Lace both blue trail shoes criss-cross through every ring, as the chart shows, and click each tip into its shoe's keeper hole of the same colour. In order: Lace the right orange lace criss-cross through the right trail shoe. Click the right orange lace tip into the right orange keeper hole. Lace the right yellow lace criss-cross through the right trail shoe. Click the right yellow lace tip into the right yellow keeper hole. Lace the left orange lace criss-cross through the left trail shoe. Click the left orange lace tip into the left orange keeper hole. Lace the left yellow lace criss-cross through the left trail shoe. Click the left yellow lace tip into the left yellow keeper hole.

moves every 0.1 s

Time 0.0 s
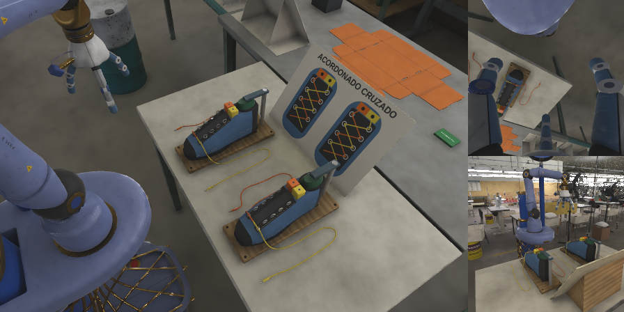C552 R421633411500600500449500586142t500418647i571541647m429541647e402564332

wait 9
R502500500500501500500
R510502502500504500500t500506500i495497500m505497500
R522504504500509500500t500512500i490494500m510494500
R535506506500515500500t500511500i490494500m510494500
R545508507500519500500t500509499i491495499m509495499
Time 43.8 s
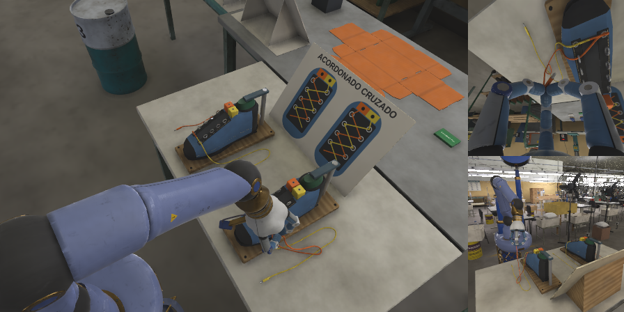C552 R531672332541591502541480589001t500489633i508505632m496503633e450580282

R486478528518533487500m505497496
R486479528520532487500
R487482526521529487500
R489487523520526488500
R494502516516519491500
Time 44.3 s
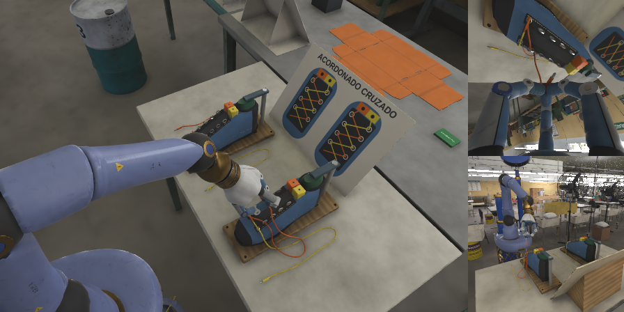C552 R525662346562578503570443544000t500490633i508505632m496503633e436576291

R500517510511513494500
R504529503506506497500
R506534499i497498498m504497497e532508500
R506533497i496498497m505497496
R505528497
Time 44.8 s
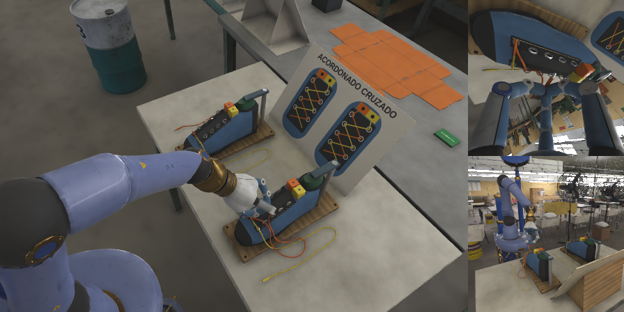C552 R527675347567575503571436530000t500490633i508505632m496503633e449579292

R502516499
R500506499t500503498i497498498m504497497
hold
hold
hold
hold
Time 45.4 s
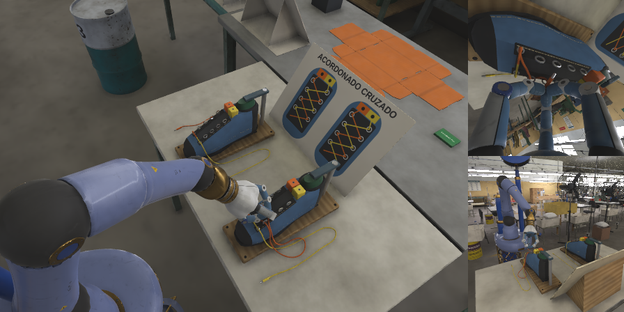C552 R527680347567575504571436530000t500490633i508505632m496503633e452580292

R501499500
hold
hold
hold
R500500500
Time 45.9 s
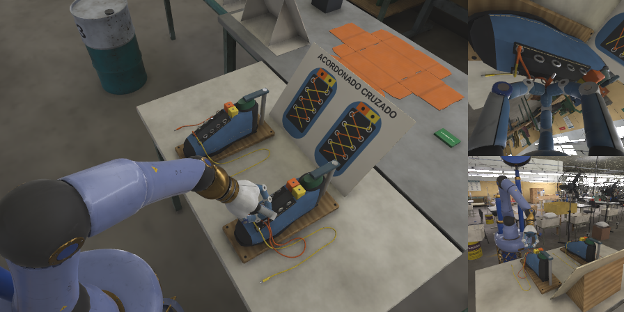C552 R527679347567575504571436530000t500490633i508505632m496503633e452580292

R501502501499500498500
R502504502
R503505503499500498500
R502504502
R502504502
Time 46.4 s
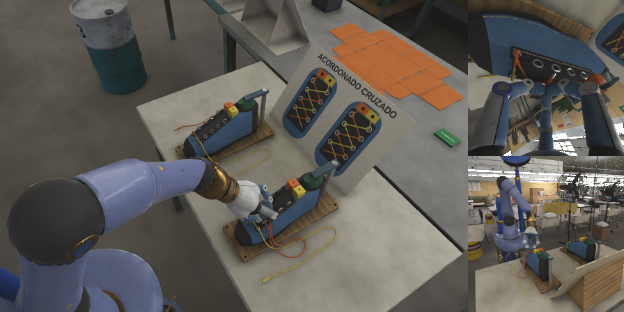C552 R529681348569573502569434531000t500490633i508505632m496503633e455582293

R501503502
hold
R499501502
R499501503
R499501504
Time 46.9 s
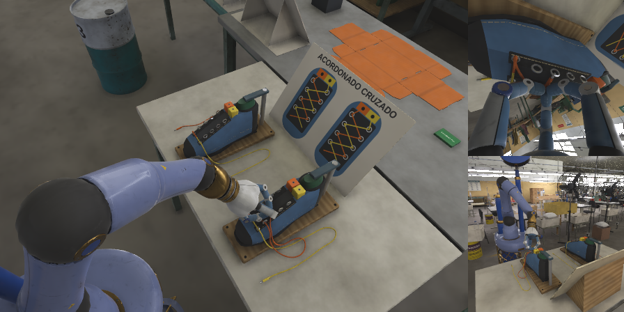C552 R529682349569573502569434530000t500490633i508505632m496503633e457583294

R499501505
R498500505
R498500504
R499500504
R499500504
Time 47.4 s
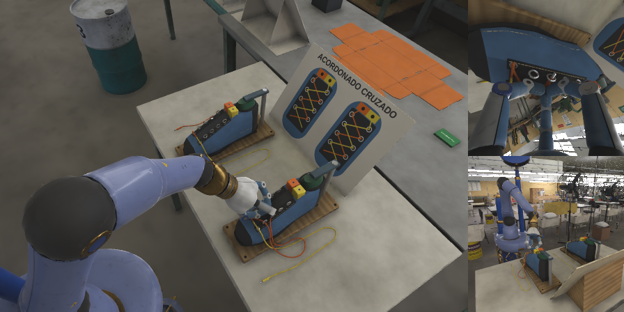C552 R528683352569573502569434531000t500490633i508505632m496503633e458583295

R498499504
R498499503
R498499503
R498499503
hold
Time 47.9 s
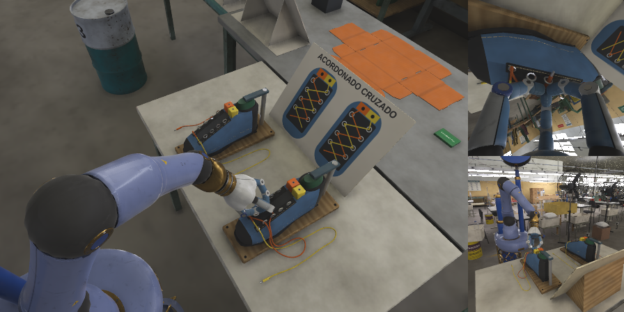C552 R527682353569573502569434531001t500490633i508505632m496503633e458583296

hold
R500500501t500503498i498498498m503498497
Rt500502498i498499499m500499498
Rt500501499i500499500m497501499
Ri500499500m496502499
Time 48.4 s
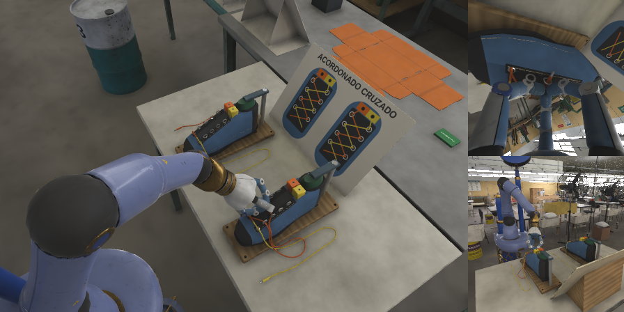C552 R527682353569573502569434531002t500490633i508505633m494503632e458583296

Rm496502500
hold
Rt500497500i503502500m496503501
Rt500496500i504503500m497502500
Rt500496500
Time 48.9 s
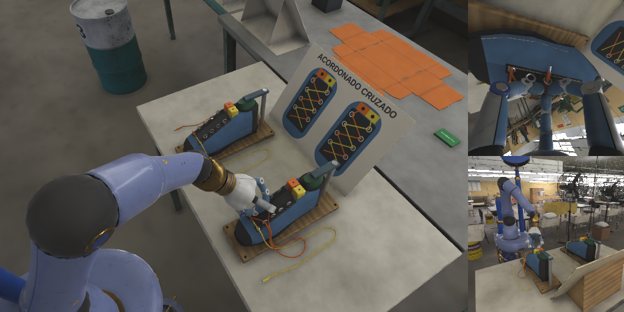C552 R527682353569573502569434531010t500487633i511507633m489506633e458583296

Rt500497500i501501500
Rt500499500
Rt500501500
hold
hold
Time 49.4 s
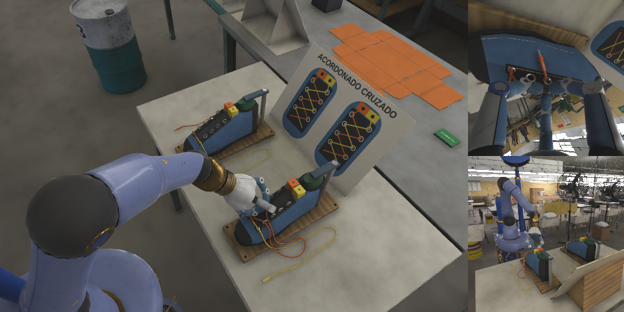C552 R527682353569573502569434531011t500486633i512507633m489507632e458583296

hold
hold
hold
hold
hold
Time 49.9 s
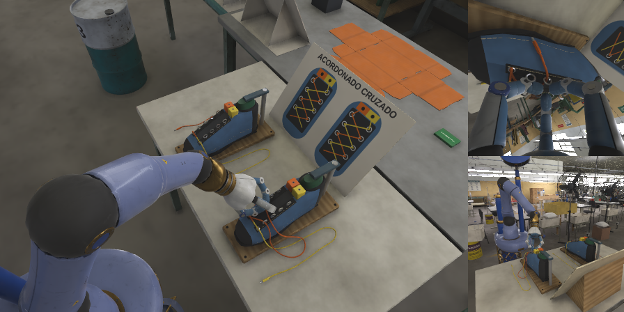C552 R527682353569573502569434531011t500486633i512507633m489507632e458583296

hold
hold
hold
hold
hold
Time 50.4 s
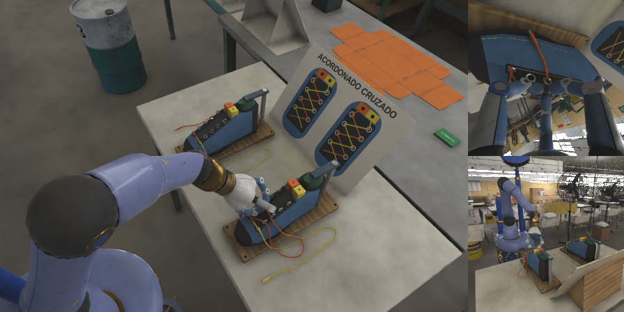C552 R527682353569573502569434531011t500486633i512507633m489507632e458583296

hold
hold
hold
hold
hold
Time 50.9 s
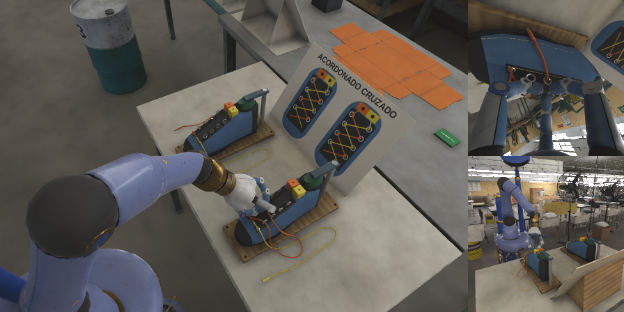C552 R527682353569573502569434531011t500486633i512507633m489507632e458583296

hold
hold
hold
hold
hold
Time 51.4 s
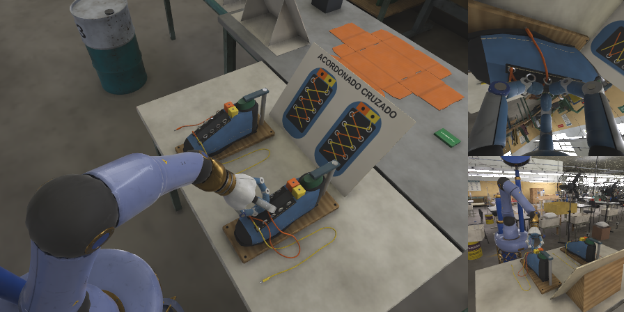C552 R527682353569573502569434531011t500486633i512507633m489507632e458583296

hold
hold
R497493498
R495487498500501499500t500499500i501500500m499500500
R492485501497507499500
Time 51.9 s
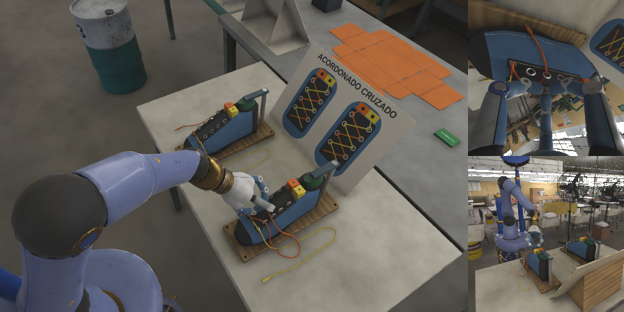C552 R525679353569572501569434530012t500486633i512507633m488507632e455582295

R490487506493515498500
R489492514488526495500
R488497520483534491500
R488504524478536486500
R489508523475533482500
